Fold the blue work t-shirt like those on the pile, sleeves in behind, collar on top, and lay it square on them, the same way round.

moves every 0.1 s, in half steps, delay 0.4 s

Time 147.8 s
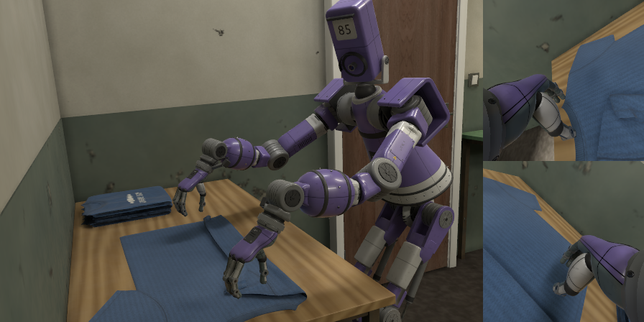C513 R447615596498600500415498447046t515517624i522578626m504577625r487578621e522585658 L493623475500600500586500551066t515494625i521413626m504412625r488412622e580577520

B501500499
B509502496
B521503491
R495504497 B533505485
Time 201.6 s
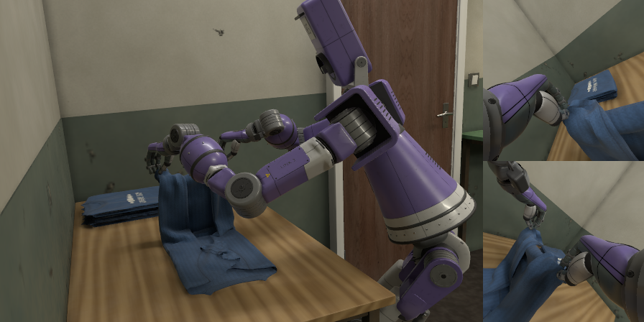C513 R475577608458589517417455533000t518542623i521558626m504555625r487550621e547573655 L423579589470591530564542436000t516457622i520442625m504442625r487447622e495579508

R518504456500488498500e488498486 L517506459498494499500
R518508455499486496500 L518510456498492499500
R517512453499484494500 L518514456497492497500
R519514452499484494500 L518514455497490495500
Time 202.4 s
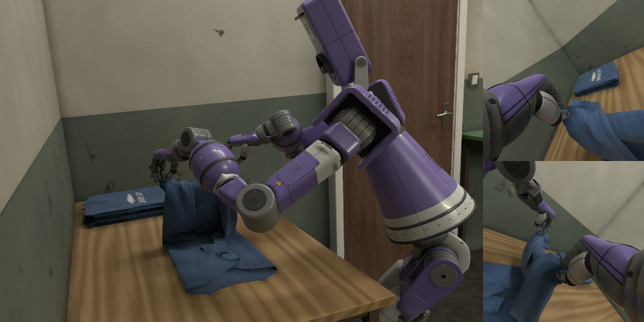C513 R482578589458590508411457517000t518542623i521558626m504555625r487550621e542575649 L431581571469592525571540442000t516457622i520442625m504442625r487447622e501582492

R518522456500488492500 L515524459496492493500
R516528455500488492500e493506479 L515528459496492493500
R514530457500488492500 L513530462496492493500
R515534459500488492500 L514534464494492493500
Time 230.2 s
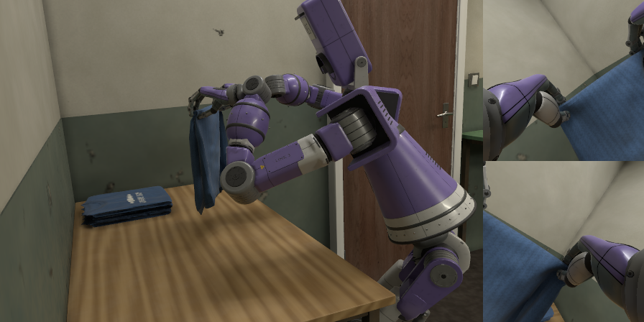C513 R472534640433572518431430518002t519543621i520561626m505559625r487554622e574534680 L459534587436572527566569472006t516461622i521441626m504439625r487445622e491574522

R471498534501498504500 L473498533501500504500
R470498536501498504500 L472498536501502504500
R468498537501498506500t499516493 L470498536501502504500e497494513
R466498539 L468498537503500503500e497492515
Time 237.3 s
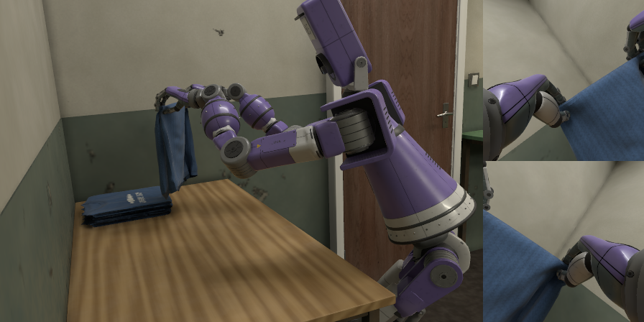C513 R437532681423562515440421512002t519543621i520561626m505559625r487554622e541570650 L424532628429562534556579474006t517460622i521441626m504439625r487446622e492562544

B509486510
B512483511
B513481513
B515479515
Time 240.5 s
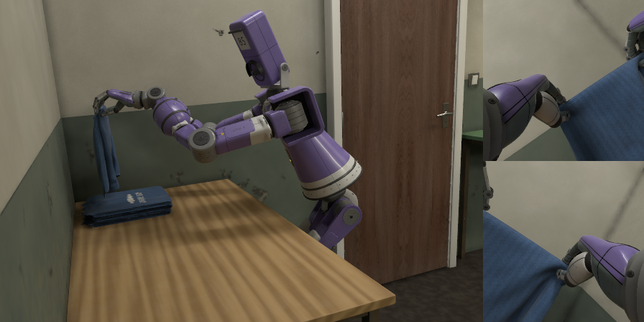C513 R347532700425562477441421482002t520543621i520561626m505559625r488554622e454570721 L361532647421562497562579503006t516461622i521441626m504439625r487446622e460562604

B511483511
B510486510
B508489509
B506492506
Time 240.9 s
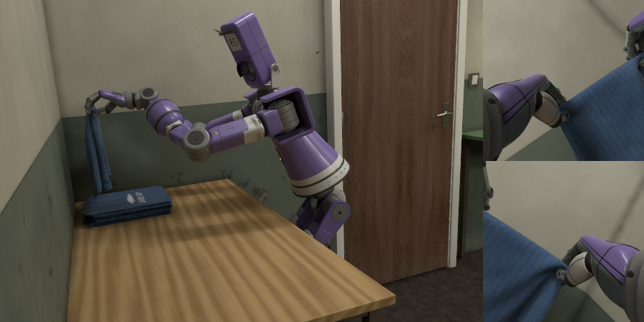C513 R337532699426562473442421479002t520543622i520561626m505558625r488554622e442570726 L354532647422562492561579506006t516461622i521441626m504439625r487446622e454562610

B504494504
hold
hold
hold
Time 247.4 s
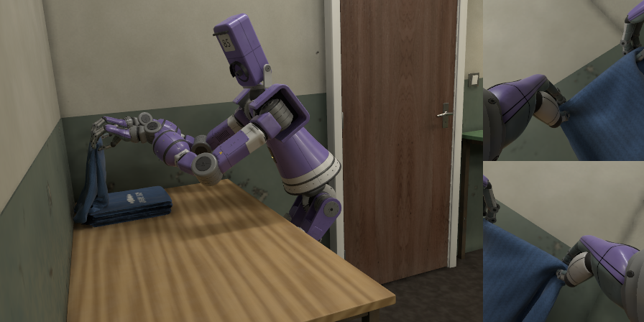C513 R337561701433562460446422468001t520543622i520561626m504558625r488554621e444587741 L355565649422563491562578507006t516461622i521441626m504439625r487446622e461584611

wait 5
R507504502 L507504502
R514510505501500498500 L514510505500498498500
R520518507 L518516506
R523520509 L520518507e509512494
R525522510 L525522508501500498500
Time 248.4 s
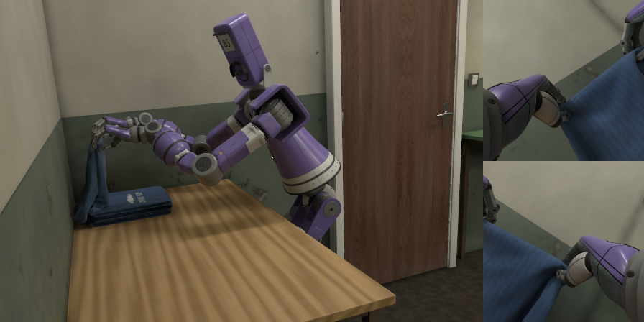C513 R337562701433563460446422468001t520543622i520561626m504558625r488554621e444587741 L355565649423563491562578507006t516461622i521441626m504439625r487446622e461585611

R529524509501500498500 L529524509
R533528510 L531526511500498498500
R534530514501502498500 L532528513499496496500
R536534514 L534530514
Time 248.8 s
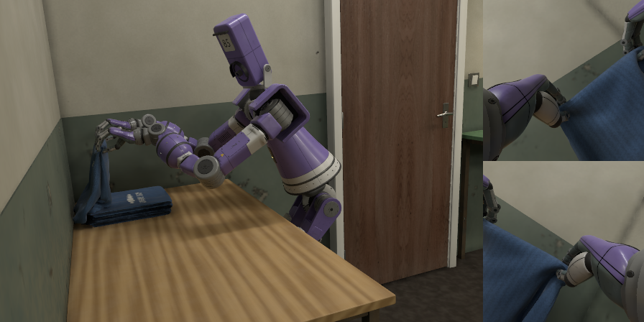C513 R342565702433563461445423468001t520543622i520561626m504558625r488554621e449593743 L359569651423563490563577507006t516461622i521441626m504439625r487446622e463588611

R538534513501500498500 L534530512501498498500t502480492
R538536513501500496500 L536534512501498496500
R539536515501500496500 L538534513501498496500
R539538515501502498500 L539536515501498496500m500508497e523522501
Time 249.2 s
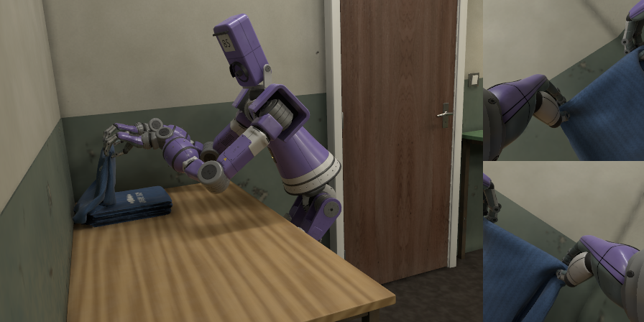C513 R349571705434565462444424468001t520543622i520561626m504558625r488554621e454597746 L365574653425565490565576508006t516461622i521441626m504439625r487446622e466592611

R539536515501502498500 L536534514e521520501
R538536513503500495500 L536536514499496496500e522522505
R538536511503500495500 L536534514501496496500i499516494e522520507
R536538514501502498500 L534532514501496496500
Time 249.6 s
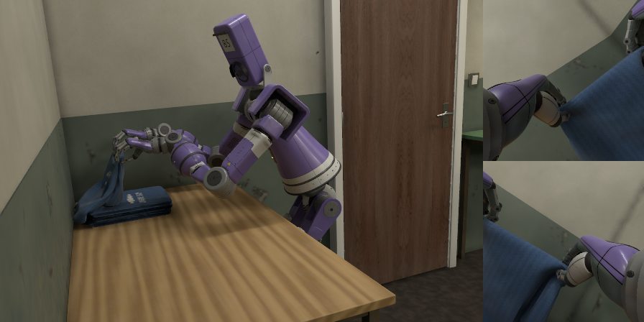C513 R357579708435567463442425467002t520543622i520561626m504558625r488554621e463604750 L374582656427567489566574510006t516461623i521441626m504439625r487446622e472598612

R536536514501502498500 L532534513
R534532512501502496500 L529532511501498496500r500501500
R529530511501502496500 L529528509
R527530510 L527526510501498498500
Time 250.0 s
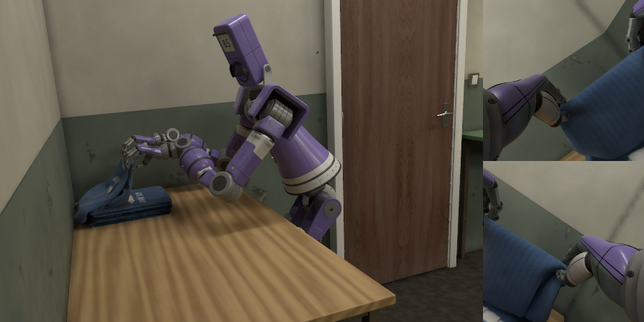C513 R366587711436569465440427467002t520543622i520561626m504558625r488554621e472608753 L382589659428569488568573511005t516461623i520441626m504440625r487446622e476603613

R525526508501500498500 L523524509500496498500
R520520507 L518520508
R514516507501502498500 L516514506500498498500i500516494
R507510504 L509508502t503479491
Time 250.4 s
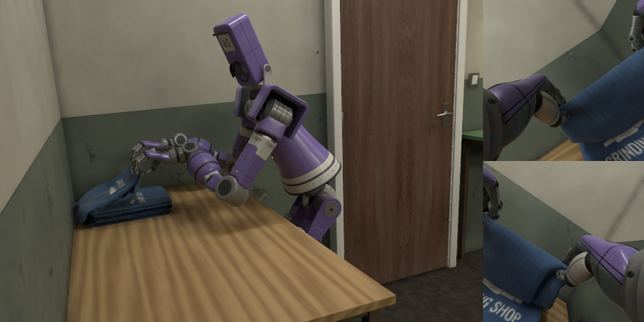C513 R373594714437570467438429467002t520543622i520561626m504558625r488554621e481612755 L389596662430571487570571513005t515461623i520441626m504440625r487447622e481607614

L502502501501500498500
L500500500
hold
hold
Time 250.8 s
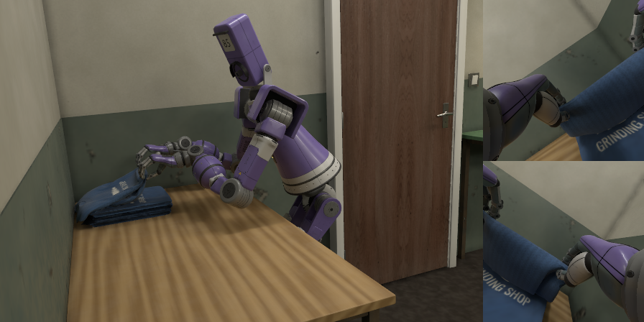C513 R378599716438572468436430467002t520543622i520561626m504558625r488554621e487613757 L393601663432571486570570514005t515461623i520441626m504440625r487447622e485609616

hold
R506504501 L504504501
R511510503501502498500 L509510504500498498500
R515514504 L514514505e504504501
R516516506501502498500 L516514506501498498500e506504501
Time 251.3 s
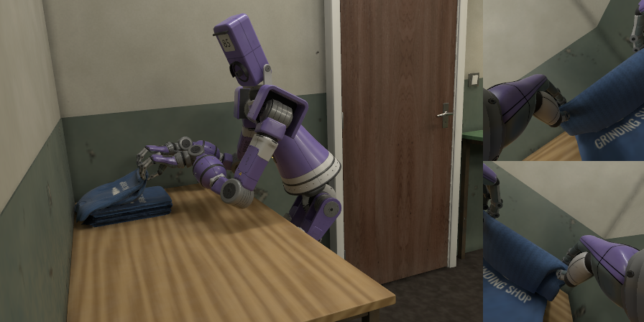C513 R378600716438572468436431467002t520543622i520561626m504558625r488554621e487613757 L394601663432572486571569514005t515461623i521442626m504440625r487447622e485609616

R518522506501502496500 L518518506501498496500
R520524507501504496500 L520522507501496496500
R520526507503504495500 L520524507501496496500
R520524507e525508492 L518522508501496496500
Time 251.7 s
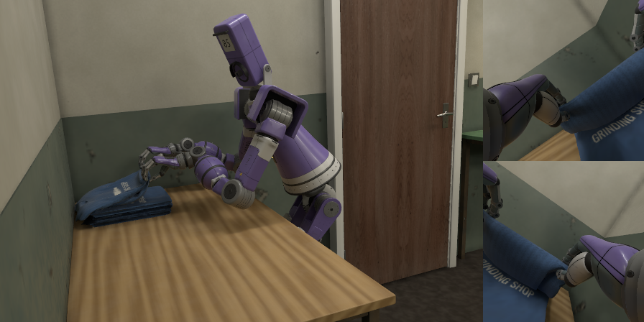C513 R381602716439573469435432467002t520543622i520561626m504558625r488554621e490614757 L396603664433573486571568515005t515461623i521442626m504440625r487447622e486610616

R518526506501504496500e527508491 L518524508501496496500
R518528506501504496500e525506494 L518526506501498496500
R516526506503502497500 L515526504501498496500
R515526504503502497500 L514526505501496496500
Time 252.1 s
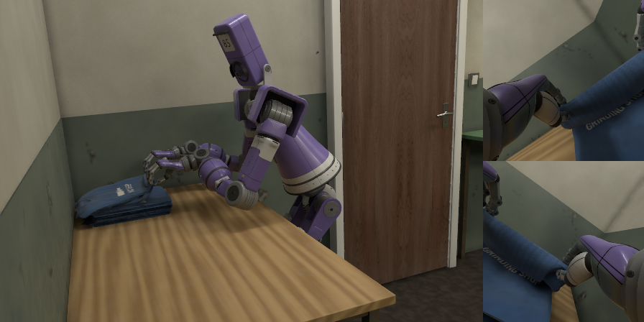C513 R385608718441575472432434468002t520543622i520561626m504558625r488554621e495615756 L400608666436575485573566517005t515461623i521442626m504440625r487447622e489612618

R512524505501504498500m500493497 L512522505
R512524505 L512522505501498498500
R509522504501502498500 L509520504501498498500m500508497
R507518502501502496500i500483494 L507516502500498498500
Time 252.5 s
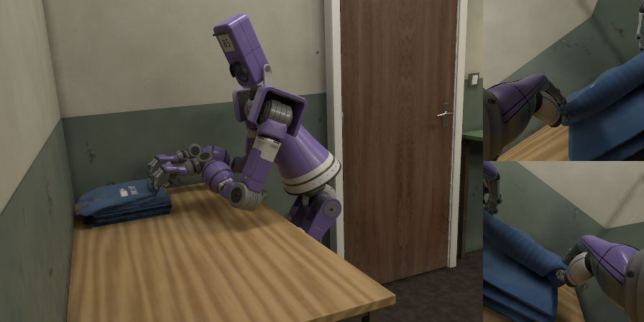C513 R389614719442577474430436468002t520543622i520561626m504558625r488554621e501616755 L404614667439577484575564519006t515461623i521442626m504440625r487447622e492614619

R504514501t499517492 L505514503500498498500
R504512501r500499500 L504512501e500500500
R502508501500502500500 Le497498497
L500502500
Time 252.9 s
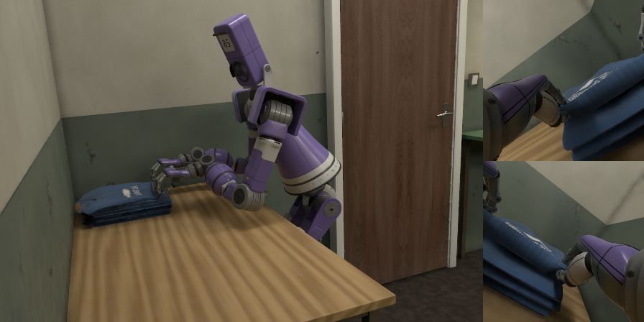C513 R391619720443578476428438470002t520543622i520561626m504558625r488554621e505617754 L406618668440578483575562521006t515461623i521442626m504440625r487447622e495615621

L500502500
Rt499518492
hold
hold
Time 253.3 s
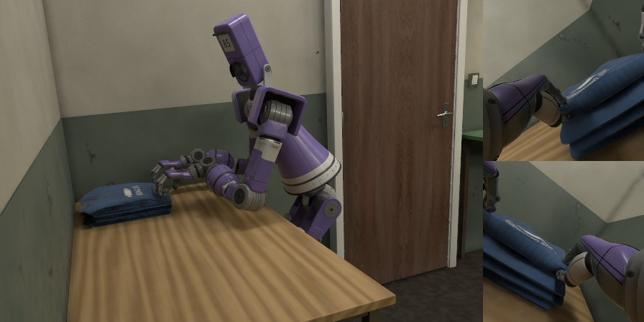C513 R392621721443579477427438471002t520542622i520561626m504558625r487553622e506617754 L407620668441579483576562521006t515462623i521442626m503440625r487447622e495615621

R502502501 L504500501
R507502502 L507502502
R509502504 L509504504
R509504504 L511502503
R507504504 L511502503i499516494
R507502502 L509502502
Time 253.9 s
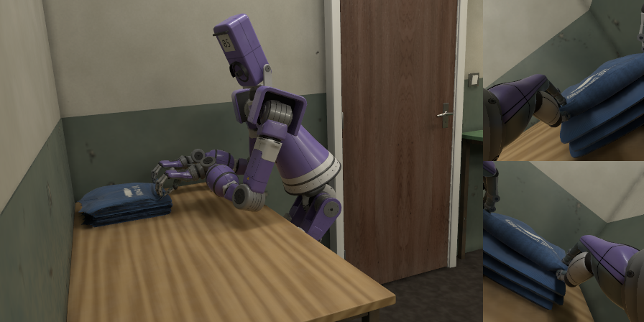C513 R392621721443579477427438471002t520542622i520561626m504558625r487553622e507617754 L407621669441579483576562521006t515462623i521442626m503440625r487447622e495616621

Rm501492497 Lt503478491
hold
Lm501509497
Ri500483494 Lt503477490r500501500
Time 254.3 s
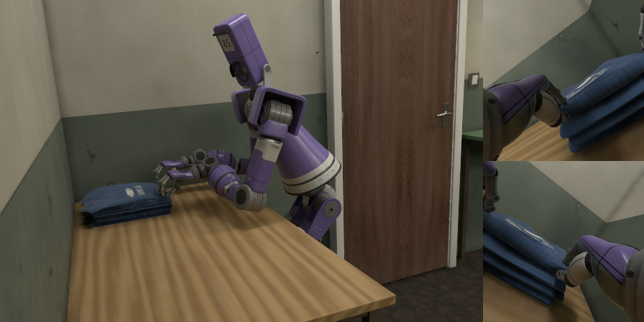C513 R394621721443579477427438470002t520542622i520561626m504558625r487553622e509617755 L410621669441579483576562521006t515462623i520442626m503440625r487447622e497616621

Lm501508497
Rt498510496i501489496m500497498r500504501 Lt502486494i501509496m501503498r500496500
Rt496493500i501501498m500507499r500509500 Lt501503499i501496499m500495499r500488500
Rt496482502i501510500m500513500r500513500 Lt500514501i501487500m500489500r500485500
Rt496480502i500511500m500512500 Lt499516501i500487500m500490500r501490499
Rt497482501i500510500r500510500 L500500502t499515501i500489500m500492500r500491500
Rt497484501i500504500r500507500 Lt500508500i500496500m500498500r500494500
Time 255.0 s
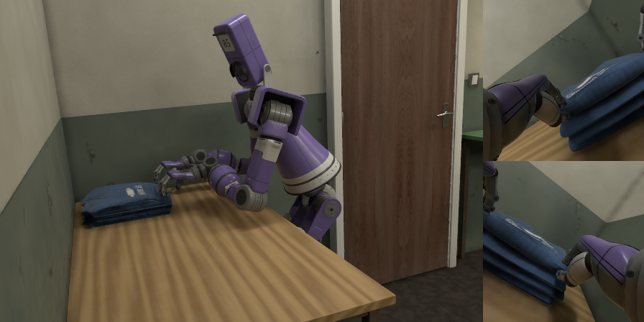C513 R394621721443579477427438471002t520542622i520560626m504558626r488554622e509617755 L410621669441579483576562521006t515462624i520442626m504440626r487447622e497616621

Rt498490500i500501500 Li500499500
R500500500t500498500i500502500m500502500r500504500 L502502500t500508501i500499500m500499500r500496500
R505500503t501503500r500503500 L506502501t500509501m500498500
R512500505t501502500i500504500m500504500r500504500 L511502503t500511501i500498500m500497500r500497500
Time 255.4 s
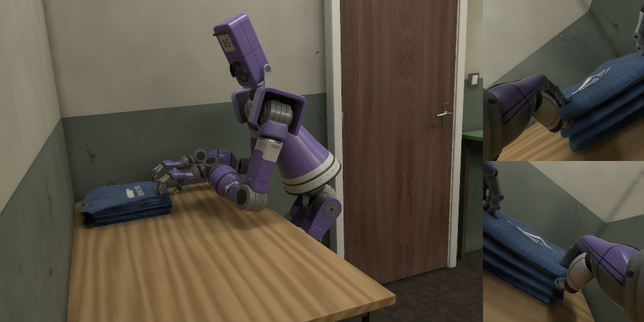C513 R395621722443579477427438471035t515521624i521572625m504572625r488569622e509617755 L410621669441579483576562521033t515475624i521428625m504428625r488431622e497616621

R515498504r500503500 L516504506500498498500t499512501i500497500m500497500r500497500
R520498506t501498500i500503500m500503500r500504500 L520502507t499511500
R520498507t501497500i500503500m500503500r500503500 L520498506t500508500i500496500m500496500r500496500
R520496506501500498500r500503500 L520496506502500500500t501500500m500496500r500496500
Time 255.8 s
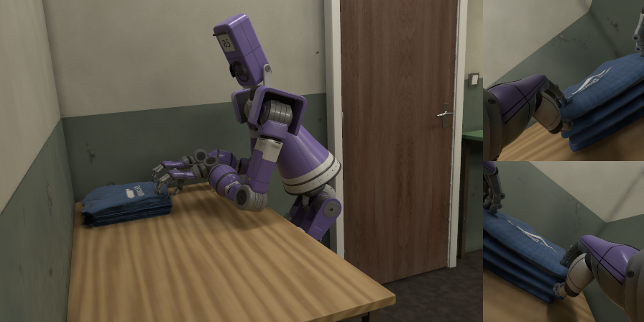C513 R395622722443579477427438471041t514517624i521573625m504573625r487573622e510617755 L410621670441579483576562521036t515478624i521427625m504427625r488426622e497616621

R522496505t500496500i500503500m500504500r500503500 L522496507501500498500t500498500i500496500m500496500r500496500
R520492506501502498500m500502500 L520494507t500499500i500496500m500496500r500496500e503502503
R518486506501502496500t500496500i500504500m500504500r500504500 L518486506501500496500i500496500r500496500e497500505
R515478504502502493500t500498500i500502500m500502500r500502500 L515478503502498493500t500501500m500497500
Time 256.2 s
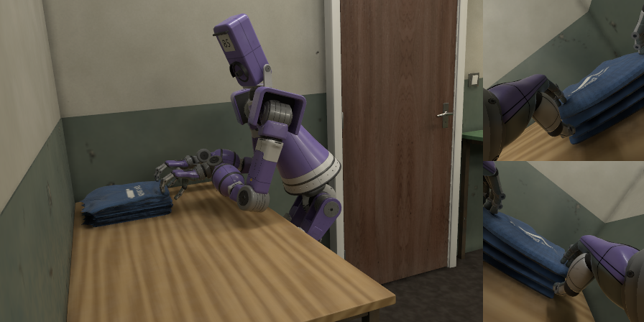C513 R399621723443579477427438471045t515517624i521577625m504577625r487578622e514616756 L414621671441579482576561522051t515489624i521423625m504424625r488423622e499617622

R513472503502502491500t500496500i500504500m500504500r500504500 L513472503502498491500t500503500i500497500m500496500r500497500
R511470503502502491500t500498500i500502500m500502500r500502500 L511470503502500491500t500502500m500498500
R507472502502500493500t500495500i500505500m500505500r500505500 L507472502502500493500t500504500i500496500m500496500r500496500
R504478501503500495500 L504480501501500494500
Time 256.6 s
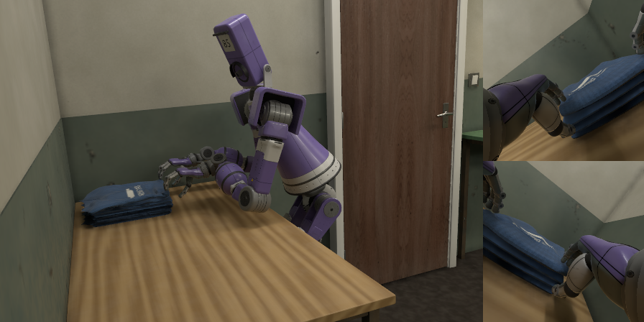C513 R403619724445580478425440471053t515513624i521581625m504581625r487581622e517616757 L419619672443580483577559523055t515489624i521418625m504418625r487418622e500618623

L502488501
L502496500
R500500500
hold
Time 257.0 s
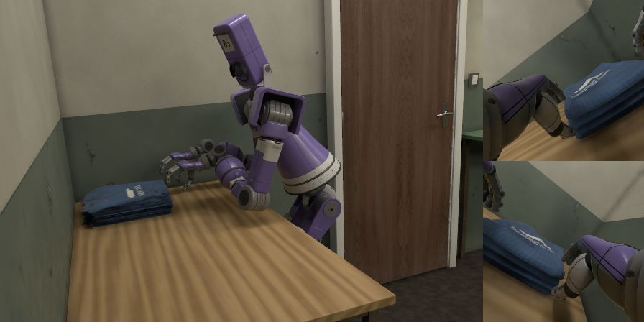C513 R406613725449584481421446470062t515508624i521586625m504586625r487586622e514616757 L422613673449584484581554524063t515492624i521414625m504414625r487414622e499618627

R500498500 L500498500
R500488500e498488507 L498490500e495488497
R498472500e497468521 L498472500500500502500e495472495
R498458499e499450529 L498458500e499458496
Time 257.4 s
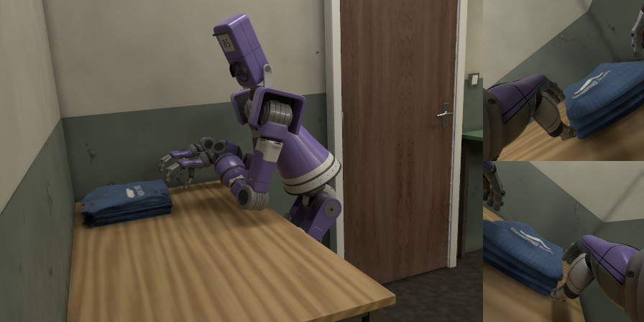C513 R406612725450585481421447470066t515507624i521587625m504587625r487588622e514616757 L422612673449585484581553524065t515493624i521413625m504413625r487412622e499618627

R500446498500500502500e497442530 L498446500500500502500e500448498
R500442500e496440526 L500442500e500446500
R500450500498500500500e498444519 L500450500e503446497
R500454500e501446514 L500454500e503446495
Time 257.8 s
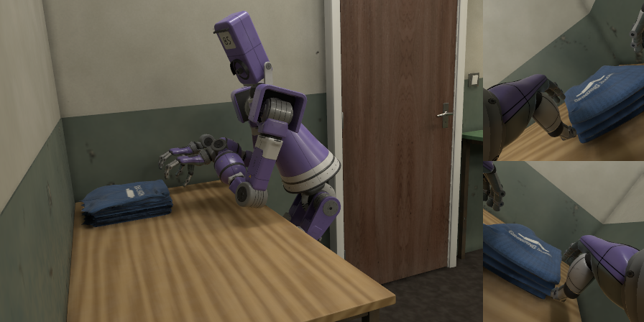C513 R406607725450584481421446470066t515507624i521587625m504587625r487588622e514613760 L422607673448584484581554524065t515493624i521413625m504413625r487412622e498615627

R500456500e501448512 L500456500500500502500e505446495
R500460500500500502500e502450510 L500462500e509446494
R500464500e504450509 L500464500e509446494
R502464500e501450512 L502462501500500498500e509444496
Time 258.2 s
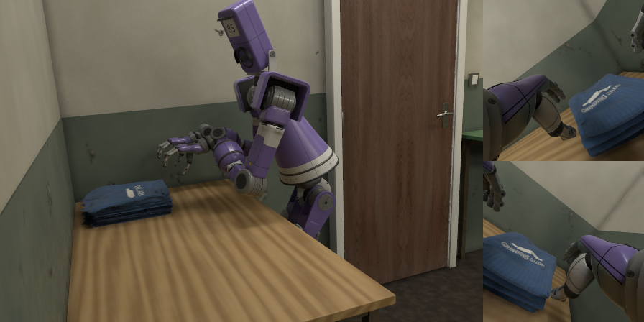C513 R406595725449584481422445471066t515507624i521587625m504587625r487588622e513600765 L421595673448584484580554524065t515493624i521413625m504413625r487412622e498603627

R502472501501500498500e503450512 L502470501e511446495
R502492501501500496500e504458509 L502490500501500496500e517454494
R502508500501500494500e504476509 L502506500501500496500
L502510500
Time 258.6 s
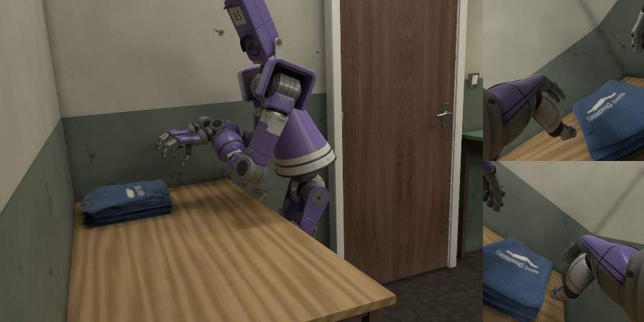C513 R406585725448583481422444471066t515507624i521587625m504587625r487588622e513589767 L421586673447583484580555524065t515493624i521413625m504413625r487412622e499591626

hold
hold
hold
Lt501500500i500499500
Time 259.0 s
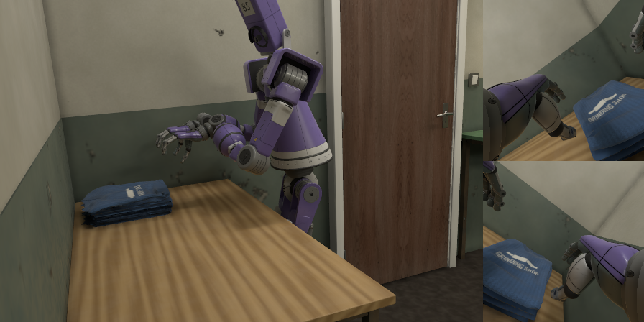C513 R406585725451585481420447470066t515507624i521587625m504587625r487588622e514580770 L422585673449585484581553525065t515493624i521413625m504413625r487412622e502581625

Lt518491501i500489499m500495501r500499500
Lt546467493i502472492m500477500r499487500
Lt554442476i504459484m500454492r498468494
Lt534427459i505459476m500448481r496459487
Lt499434457i503476484m501461478r496460478
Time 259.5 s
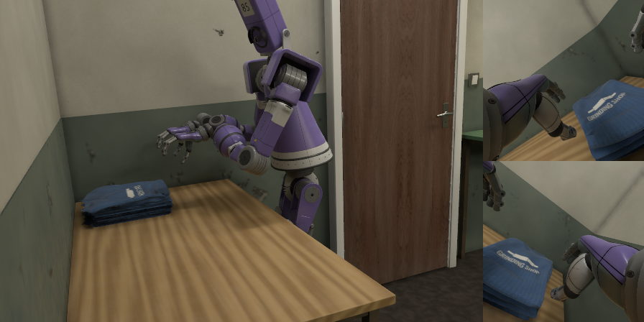C513 R406584725451585481420447470066t515507624i521587625m504587625r487588622e514580770 L422584673449585485581553525066t516493624i521412625m504413625r487412622e502582625

Li501490491
Lt484483490i501494493m500491492r499487489
Lt490494498r500495495
Rt501500501i500501500 Lt494497498r500498498
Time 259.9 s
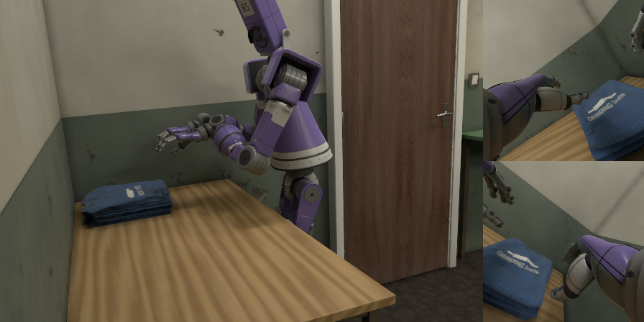C513 R406584725451585481420447470066t515507624i521587625m504587625r487588622e514580770 L422584673449585485581553525055t575439603i525371610m504368619r485381617e502582625

Rt519510501i501511499m500505501r500501500 Lm500500499
Rt546534493i502528492m500520501r499513499 Lt499499499m500499498r500501500
Rt554558476i504540484m500541494r498532494 Lm501500500
Rt533572459i505541476m500556478r497541487 Lr500501500
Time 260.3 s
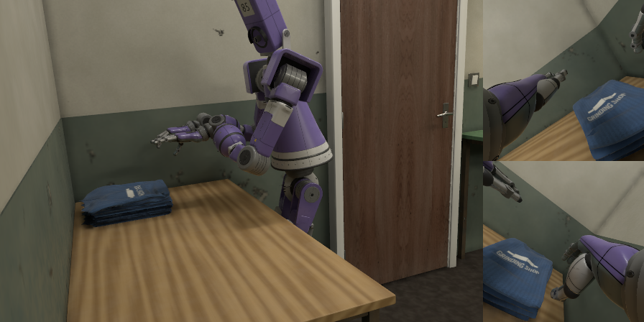C513 R406584725451585481420447470066t515507624i521587625m504587625r487588622e514580770 L422584673449585485581553525031t559398576i527358598m504346602r483355598e502582625

Rt495568456i503524484m500543477r497536483 Lm500501501r499496495
Rt483542471r497525483
Rt483518489i501506494m500507493r498513489
Rt492504499r499506493
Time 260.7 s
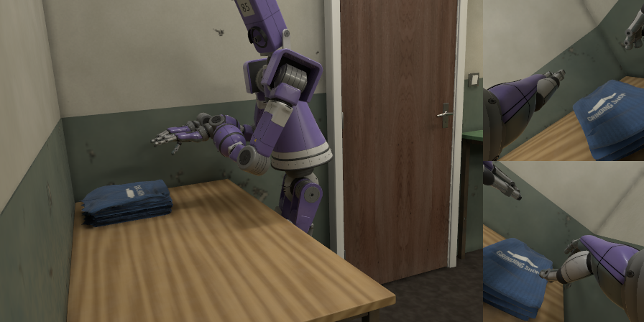C513 R406584725451585481420447470061t561536618i523615618m504610626r486603621e514580770 L422584673449585485581553525030t556396574i527357596m504345601r483359603e502582625

R500504502 L500502500
R502518501e502504508 L500516502500500498500e498514500
R502536500501500498500t500501499r500501499e499514515 L502536501501500496500e498534500
R502550500501500496500e497528515 L502550500501500496500e496552501
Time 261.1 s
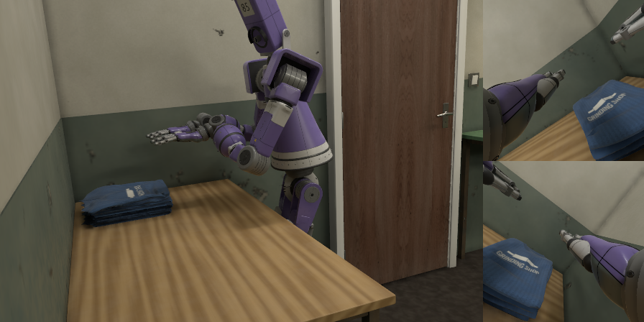C513 R406584725451585481420447470029t559602575i526640601m504652603r483642601e514580770 L422584673449585485581553525029t556396574i527357596m504347602r483359602e502582625

R500548500e499534513 L500548500e496558501
R500552500t499500500e500538510 L500552500e500560502
R500540500t500499500e498536509 L500540500e496554501
R500536500t500500501e498536509 L500536500e492552502
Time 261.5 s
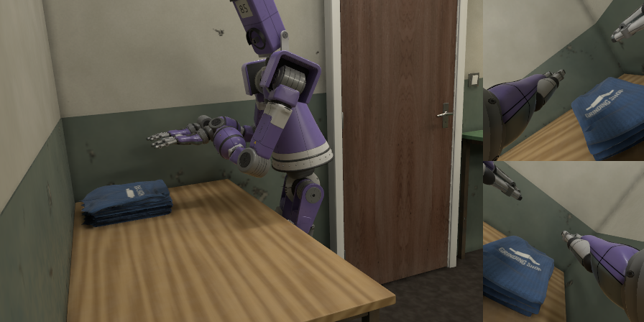C513 R407590725452586482420449470030t556603575i527643597m504653602r482645597e514581771 L422589673451586485582551525029t556396574i527357596m504346602r483359602e502586625

R498532500e496536509 L498534499e493552504
R498534500e496538507 L498536499e495552503
R498532500499500502500e498538507 L498530499499500502500e495550503
R500530500e498536507 L500528500e495548503
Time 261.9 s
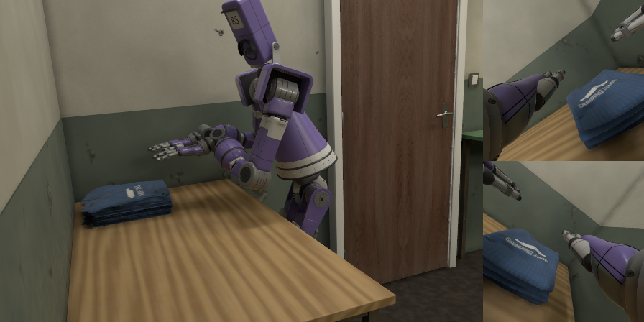C513 R407601725453586482419449470029t555604574i527643597m504653602r482645597e514589774 L423600673452586485583551525029t556396574i527357596m504346602r483359602e502598625

R500528498500500502500e496536509 L500528500500500502500e493548504
R498518499500500502500e490532511 L498518500500500502500e489542505
R498502500499500502500e494516508 Le491520504
R498498500 L498498500
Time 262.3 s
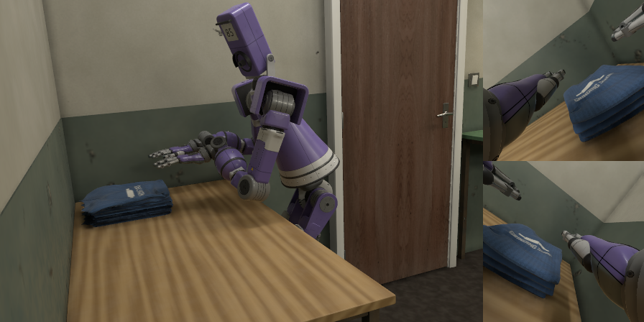C513 R407608725452586481420448470030t556604575i527643597m504654602r482645597e513598775 L422608673451586485582552524029t556396574i527357596m504346602r483359602e500609626

hold
L500504498500500500500
hold
R500502500
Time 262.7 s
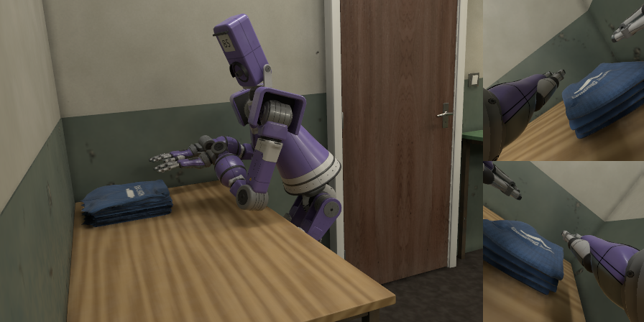C513 R406611725450585481421447471030t556604575i527643597m504654602r482645597e512604777 L422611673450585485581553524029t556396574i527357596m504346602r483359602e498617627

R493498498495500497500 L493498498507498502500
R485494496488502493500 L484494492513498503500
R478492493484504492500 L477490489519496504500
R473492492481504490500 L472488488521496503500
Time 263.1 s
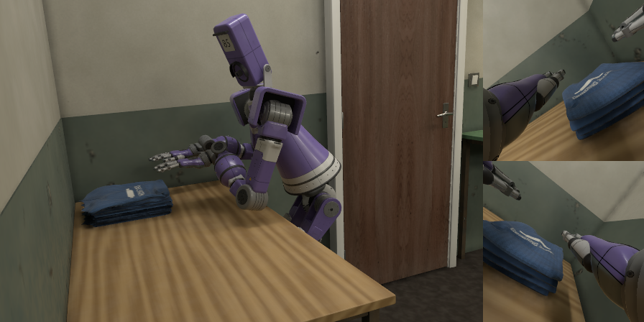C513 R406611725450585481421447470030t556604575i527643597m504653602r482645597e512604777 L422611673449585485581553524029t556396574i527357596m504346602r483359602e498617627

R471492492479504489500 L471490489524496505500
R469492493477506489500 L468490487526496506500
R469492491474506488500 L467490483526494506500
R467494490474506486500 L465490482528494506500e491496490
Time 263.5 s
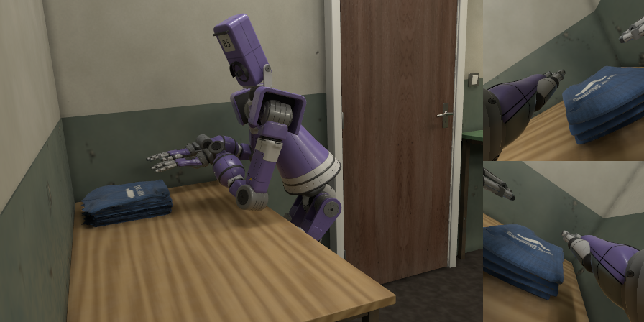C513 R403610724454585475418448476030t556604575i527643597m504653602r482645597e508604777 L419610672448585491580552531029t556396574i527357596m504346602r483359602e498617627

R462494489474506486500 L461492483530494505500e483492479
R460494489472506486500 L458492481531494507500e479488472
R460496489472506486500 L458492481531494507500e478486468
R460498487472506486500 L458496481532494507500e480486468
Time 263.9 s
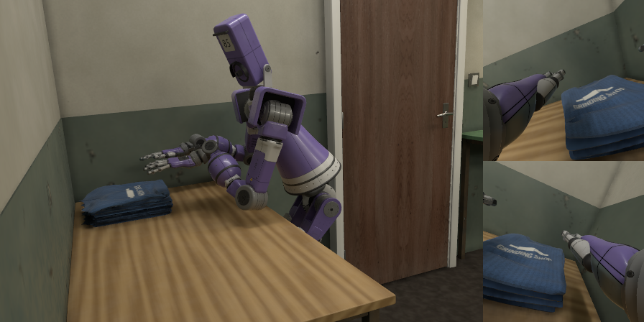C513 R397608722460583462413453488030t556604575i527643597m504653602r482645597e500606774 L412607669445583506577548543029t556396574i527357596m504346602r483359602e498617626

R458498488470508487500 L456496482534494506500e480486468
R458498488470508485500 L456498480532494507500e480486470
R458500488472506484500 L456498480532494507500e483484473
R457500486472506486500 L455500482532494507500e486484477
